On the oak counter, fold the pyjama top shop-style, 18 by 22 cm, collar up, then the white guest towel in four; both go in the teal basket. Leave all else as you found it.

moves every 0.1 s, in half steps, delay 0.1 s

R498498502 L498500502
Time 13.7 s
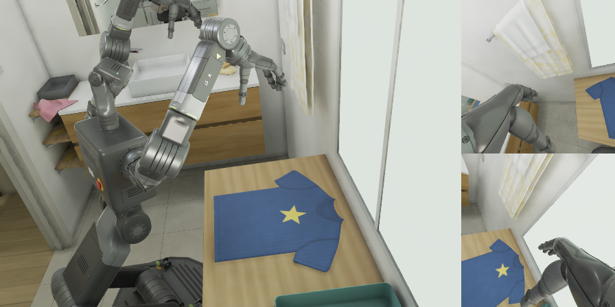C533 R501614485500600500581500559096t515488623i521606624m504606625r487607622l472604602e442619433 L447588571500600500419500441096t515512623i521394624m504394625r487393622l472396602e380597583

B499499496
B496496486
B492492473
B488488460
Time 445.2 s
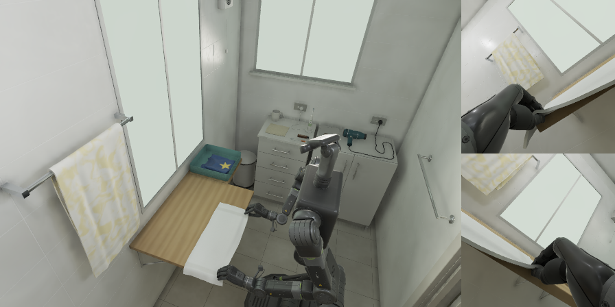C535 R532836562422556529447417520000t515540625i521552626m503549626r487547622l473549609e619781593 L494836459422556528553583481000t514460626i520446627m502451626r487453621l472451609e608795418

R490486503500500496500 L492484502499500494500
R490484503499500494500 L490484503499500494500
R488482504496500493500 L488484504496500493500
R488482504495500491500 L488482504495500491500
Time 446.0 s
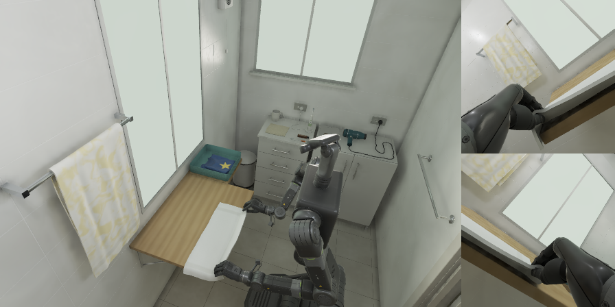C535 R528830564428565526439424522000t515540625i521552626m503549626r487547622l473549609e619776597 L490830460429566526562576478000t514460626i520446627m502451626r487453621l472451609e608795416

R481474507494500480500 L480474506493500481500
R479474508494500479500 L478474505493500477500
R477474507492500475500e485470523 L476474506492500475500
R477474507491500473500e481468523 L474476506491500473500m503510494
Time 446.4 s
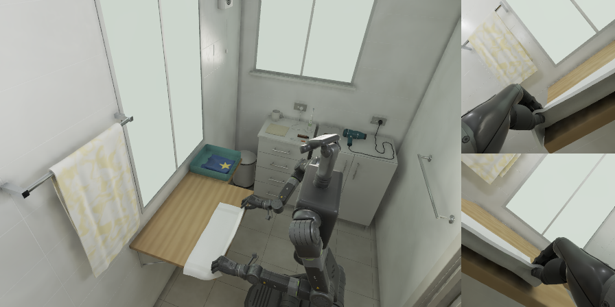C535 R525825565439576523429435526000t515540625i521552626m503549626r487547622l473549609e618771601 L487825461439576522572565474000t514461626i520446627m502451626r487453621l472451609e605796413

R473474509489500470500 L473476509490500471500e437514478
R470476511488500468500 L471476508488500468500e419512469
R467480510487500466500 L468480507487500466500
R467484510488500463500 L466486508486500464500
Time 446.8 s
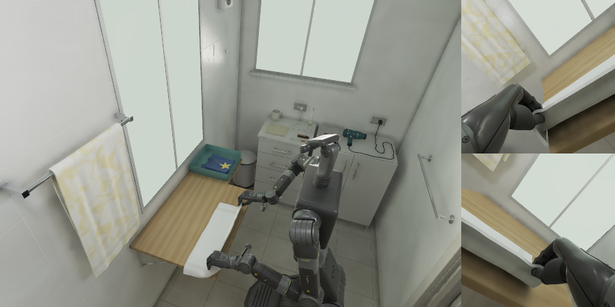C535 R520821567457589516417454530000t515540625i521552626m503549626r487547622l473549609e614765606 L482821463457589516584546470000t514461626i520446627m502451626r487453621l472451609e592798409

R466488513487500462500 L465490511487500462500
R466490513487500462500 L465490511487500462500
R465492511485500463500 L463492512485500463500
R463494512485502463500 L463496512485500463500
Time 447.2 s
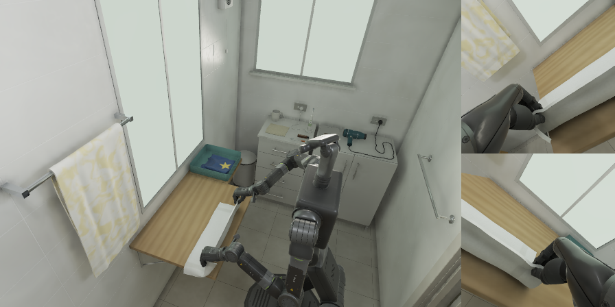C535 R514819569482598507408480533000t515540625i521552626m503549626r487547622l473549609e605759609 L476819465482598507592520467000t514461626i521446626m502451626r487453621l472451609e572800411

R463500512487502462500 L463500512487500462500
R463504512487500462500 L463504510487500462500
R463506512486500464500e438480489 L463508512486502464500
R465508511487500466500 L466510513487502466500
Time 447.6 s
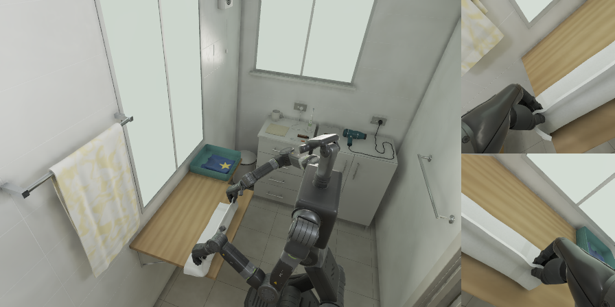C535 R507820572508600498406509534000t515540625i521552626m503549626r487547622l473549609e593755608 L469820468509600497594491466000t514461626i521447626m502451626r487453621l472451609e551798419

R470510511489500470500 L467510510489500470500
R471512510490500471500 L471510508490500471500
R475512508492500475500 L475512508492500475500
R477514507493500477500 L475514508493500477500
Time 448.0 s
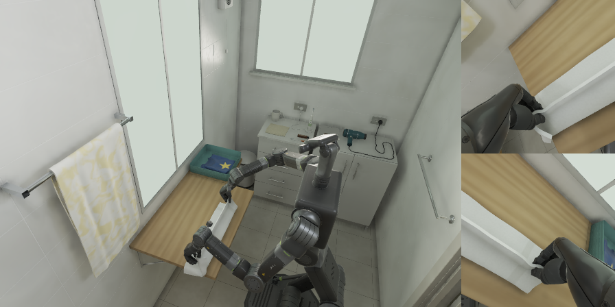C535 R501822574530595489411532532000t515540625i521552626m503549626r487547622l473549609e581753604 L463822470531595489589468467000t514461626i521447626m502452625r487453621l472451609e535793427

R479514508494500479500 L479514506493500481500
R481514507494500480500 L480514506493500481500
R483514506494500483500 L483514506494500483500
R485514505495500485500 L485514505495500485500
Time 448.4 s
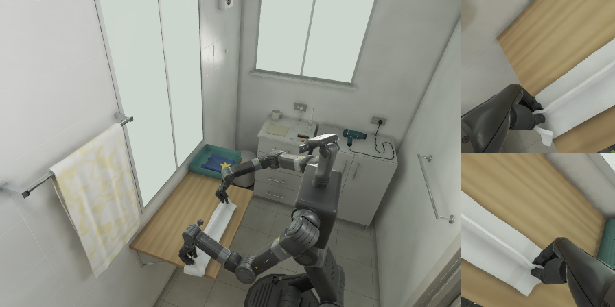C535 R497825575544588484417547530000t515540625i521552626m503549626r487547622l473549609e572754597 L459826471545588484583453469000t514461626i521447626m502452625r487453621l472451609e526787433

R487512505495500487500 L487512505495500485500
R488510504495500487500 L488510504495500487500e467468515
R492508502496500488500 L492508502495500491500e471472508
R494508501497500490500 L493508499496500493500e476476506
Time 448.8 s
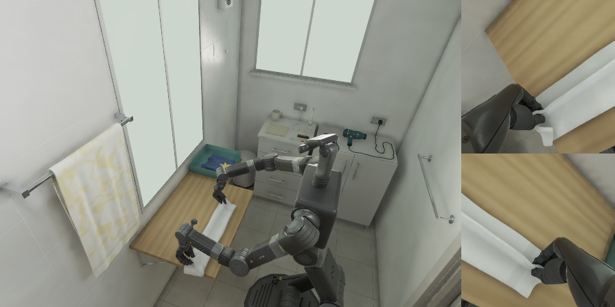C535 R494828576553582481423557528000t515540625i521552626m503549626r487547622l473549609e564754591 L457828473554582481577443471000t514461626i521447626m502452625r487453621l472451609e519780438

R495506503498500492500 L496508500496500493500
R495506503499500494500 L496506500498500492500
R496504502500500496500 L496504502499500494500
R498504501498500496500 L496502502498500496500
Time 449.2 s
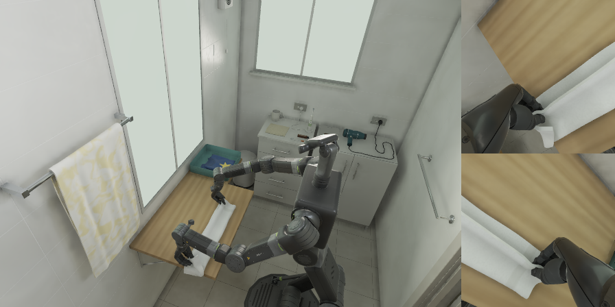C535 R493830577558579479426561527000t515540625i521552626m503549626r487547622l473549609e559754586 L455830473558578479574438473000t514461626i521447626m502452625r487453621l472451609e515776440

R501502502498500496500 L498502501498500496500
R500502500498500496500 L500502500498500496500
hold
hold
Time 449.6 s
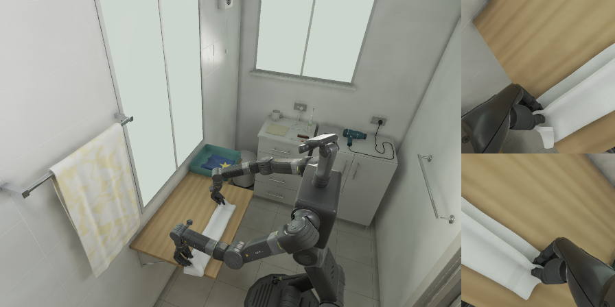C535 R492831577560577478428564526000t515540625i521552626m503549626r487547622l473549609e557755583 L455831473561577478572436474000t514461626i521447626m502452625r487453621l472451609e513773442

hold
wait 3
R506496499 L504496498
L505496497
hold
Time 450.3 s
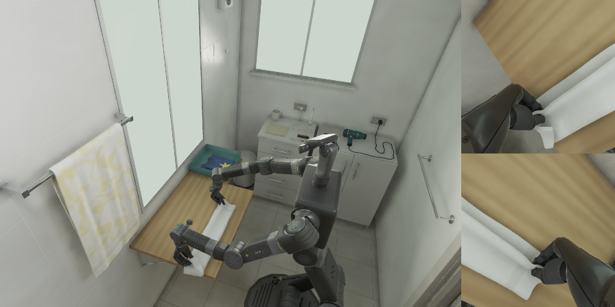C535 R493831577560577478428564526000t515540625i521552626m503549626r487547622l473549609e557755583 L455831473560577478572436474000t514461626i521447626m502452625r487453621l472451609e513773442

hold
hold
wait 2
R500498500 L500498500
R498500501t504535482 L500498500501500502500t505463482
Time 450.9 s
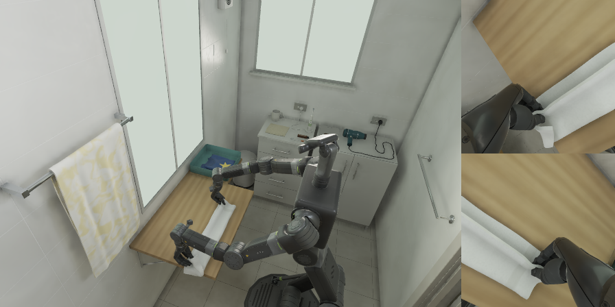C535 R493831577560577478428564526000t515540625i521552626m503549626r487547622l473549609e557755583 L455831473560577478572436474000t514461626i521447626m502452625r487453621l472451609e513774442

R498500501501500502500t503527488i498485493m502494496r500502500l500502500 L500498500t504471487i499516493m502506496r500498500l500498500
R498498501t501513495i499493497m501499498r500504500l500504500 L500498500502500504500t502485495i500508497m502501499r500496500l500496500
R499498503501500502500t501497499i501505499m501508499r500509500l500510500 L498498501t501501499i501496500m502492500r500493500l500490500
R499496503502500504500t501500500i502500499m500503500r500505500l500505500 L499498498502500504500t501497499i500502499m501497500r500496500l500496500
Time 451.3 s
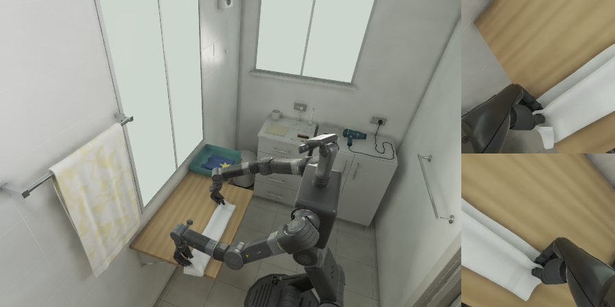C535 R492831577559577478427563527000t514541625i519553626m504550625r487549622l473551609e557755582 L455831473559578479573437473000t514461626i521446626m502450625r487451621l472449609e513774442

R500494500t500494500i500505499m500508500r500507499l500506500 L500496500500500504500t500503498i500497498m501493499r500493500l500494500
R500494500502500504500t500496500i500503499m500504500r500504500 L500494500500500504500t500501499i500500499m501498500r500497500l500499500
R498494501503500505500t500490499i500509499m500508500r500508500l500507500 L498494501502500504500t500506498i500494498m501494500r500493500l500493500
R498494501501500506500t500497500i500502500m500501500r500503500l500503500 L498494501502500504500t500504499i500496499m500497500r500497500l500496500
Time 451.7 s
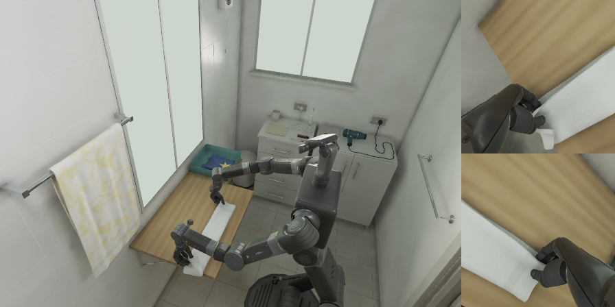C535 R491831577558579479426561527007t515536625i521558625m504558625r487557621l473559609e557755583 L454831473557579479575439473004t515463624i521444625m504443625r487444621l472442609e514775441

R500496500501500506500t500494500i500505501m500505500r500507500l500507500 L498494501503500505500t500508500i500492500m500493500r500492500l500492500
R497494499503500505500t500497500 L496494502502500508500t500504501i500496501m500496500r500495500l501496500
R494494501504500507500t500494500i500506500m500507500r500507500l500507500 L494494501502500508500t500507501i500493501m500493500r500492500l501493500
R490492503503500510500t500498500i500502500m500502500r500502500l500502500 L492494502505500509500t500503500i500497500m500496500r500496500l500496500
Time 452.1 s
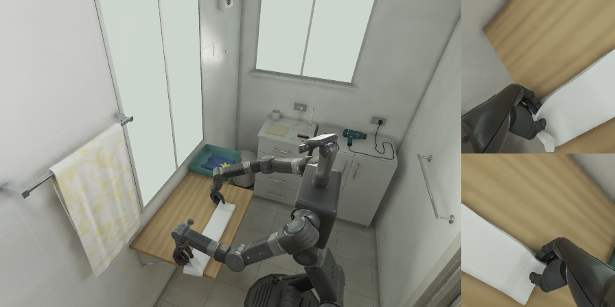C535 R490830578555582480424558528019t515530624i521564625m504564625r487564622l473566609e559755585 L453830474554582480577442472018t515469624i521437625m504437625r487437621l472435609e515776440

R489494505504500512500t500497500i500503500m500503500r500503500l500503500 L488494504505500511500t500504500i500496500m500496500r500496500l500496500
R487494505505500513500t500498500i500502500m500502500l500502500 L487492505505500513500
R485492505505500515500r500502500l500503500 L485492505505500515500t500503500m500498500r500498500l500498500
R485492505506500517500t500498500i500502500m500502500r500502500 L485492505506500517500i500499500m500498500l500498500
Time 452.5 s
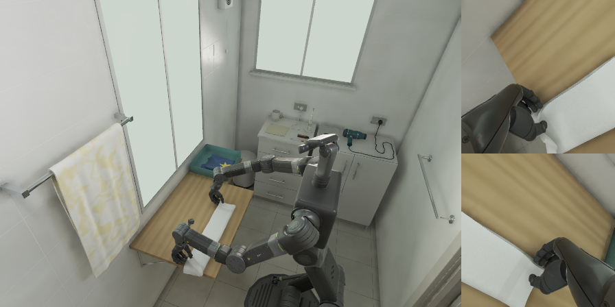C535 R487830579548586483419551530026t515526624i521568625m504568625r487568622l472570609e560754587 L450829475548586483581449470027t515474624i521432625m504432625r487431621l473430609e516777439

R487490505506500517500e510494515 L487492505506500517500
R490490503506500517500t500498500i500502500l500501500e511494517 L490490503505500515500t500501500i500498500m500498500r500499500
R493486504506500517500m500501500l500501500 L493486504505500515500m500499500l500499500
R496484502504500516500 L495482503506500517500
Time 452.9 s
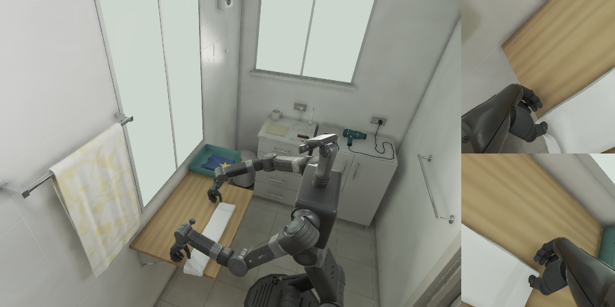C535 R484828580537592487414540532030t515524624i521570625m504570625r487570622l472572609e563753590 L446828476537592487586460468030t515476624i521431625m504430625r487430621l473428609e518780437

R498476501504500516500 L496478502506500517500
R497468499505500515500 L497470499505500515500
R497464499505500515500 L497464499505500515500
R499460498506500517500 L498460501505500515500
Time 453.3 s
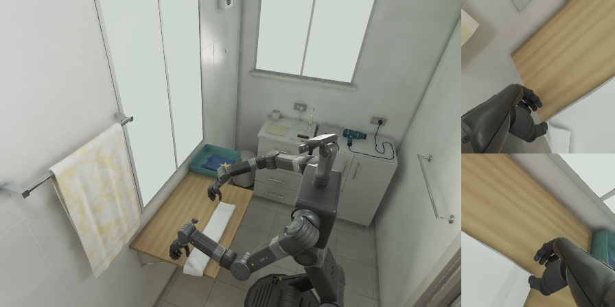C535 R482824581527596491410528533032t515524624i521570625m504570625r487570622l472572609e567753595 L445824477526596491590472467031t515476624i521429625m504430625r487430621l472427609e521783434

R500456500506500517500 L500458500506500517500
R502456499505500515500 L500456500506500517500
R504472498503500510500 L502472499
L502488499
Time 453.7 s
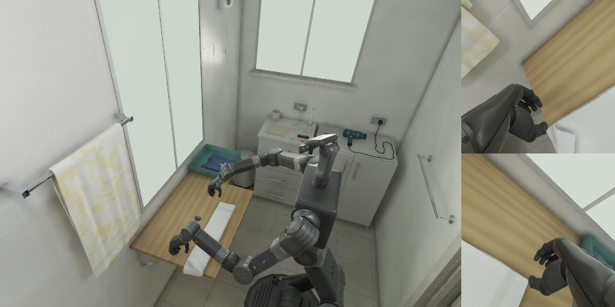C535 R481816581515599495407516534032t515524624i521570625m504570625r487570622l472572609e572750599 L444816477515599495593485466031t515476624i521429625m504430625r487430621l472427609e523785431

hold
hold
R502498499
hold
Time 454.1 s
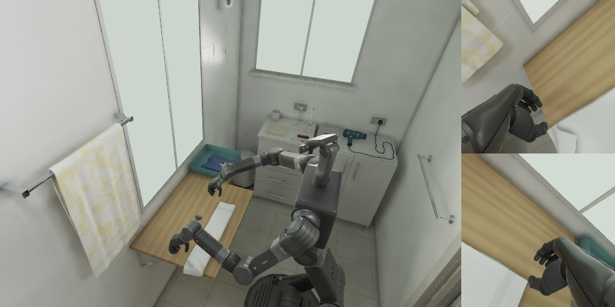C535 R481815581513599495407514534032t515524624i521570625m504570625r487570622l472572609e572750600 L443815477514599495593485466031t515476624i521429625m504430625r487430621l472427609e523785431

R501496497 L504498495501498502500 B500500499
R498498496500498500500 L505498493 B501501497
R496498493 L503498489500498500500 B501502495
R495498491500496500500 L504498487 B501502493
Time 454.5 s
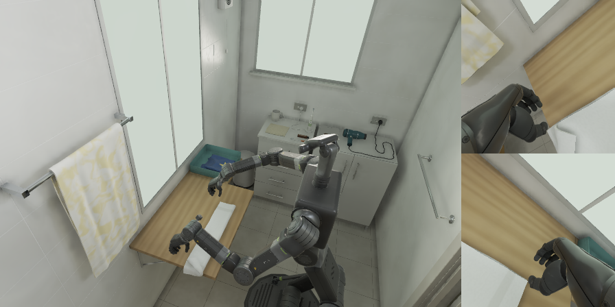C535 R481815581514599495407514534032t515524624i521570625m504570625r487570622l472572609e572750600 L444815477513599496593486466031t515476624i521429625m504430625r487430621l472427609e523785430

R495498487 L507500483500496500500 B501503492
R495498487500496500500 L510498484500496500500 B502503490
R495498485500496500500 L510498479500496500500 B502503489
R490496485500494500500 L509498478500494500500 B502504488
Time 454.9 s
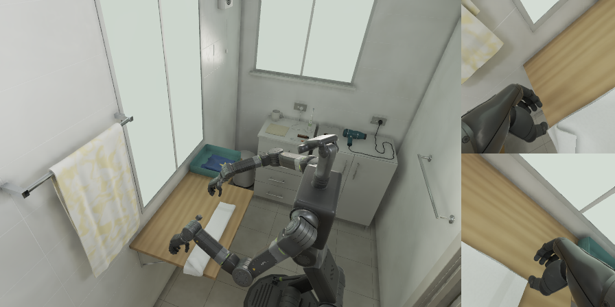C535 R482815581514599495407515534032t515524624i521570625m504570625r487570622l472572609e573750598 L444815477513599495593486466031t515476624i521429625m504430625r487430621l472427609e522786429

R491496482500494500500 L512498476500494500500 B503505486
R489496479501494502500e485494492 L513498473500494500500 B503505485
R489498479501494502500 L513498469500494500500 B503505484
R487498480500492500500 L515498468500492500500 B503505482
